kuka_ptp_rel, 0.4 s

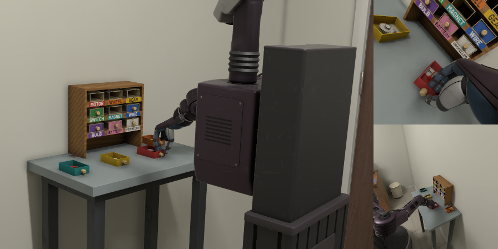R joints 108 72 -122 114 56 -43 53, 508 -281 874, 8 1 -100, 99 11 9, 12, tips 13 27 104, 20 52 106, 5 52 105, -8 34 56, -18 33 50. Torso joints 578. Base. Camera -572 975 1297, 61 -77 -20, -78 -63 5

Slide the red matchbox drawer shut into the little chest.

PTP_REL {A1 -1.25, A2 -0.19, A3 0.00, A4 -0.16, A5 -1.53, A6 0.68, A7 1.12}
GRIP(9.7)
SET_thumb({thumb_x 0.1, thumb_y 2.5, thumb_z 0.1})
SET_index({index_x 0.0, index_y -3.1, index_z 0.0})
SET_middle({middle_x 0.0, middle_y -3.0, middle_z -0.8})
